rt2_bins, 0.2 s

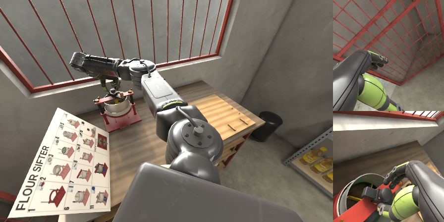R 542 -568 252, 1 -1 -100, -26 -97 1, 38, tips 15 19 124, 24 73 125, 6 72 125, -10 41 61, -21 40 55. L 376 345 415, 1 0 -100, -98 -17 -1, 96, tips 15 12 123, 21 -106 124, 4 -106 125, -13 -107 122, -28 -104 102. Base. Head -72 42. Camera 50 -79 640, 23 -71 -67, -95 -31 0

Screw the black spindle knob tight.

0 128 128 128 129 128 202 158 128 128 128 128 127 128 128 128 128 128 128 128 128 128 130 127 128 128 128 128 128 0 128 128 128 128 128 128 128 128 128 128 128 128 128 128 128 128 128 128 128 128
